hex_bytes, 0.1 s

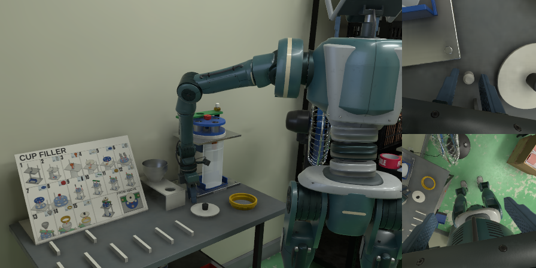R 534 32 1409, 0 100 0, 98 0 -18, 110. L -15 689 1470, 13 99 5, 32 0 -95, 34. Base. Camera 705, 1 27 96, 100 -3 0

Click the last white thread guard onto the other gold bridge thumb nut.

8008008008008008000008018027FB800800800FFF800800800
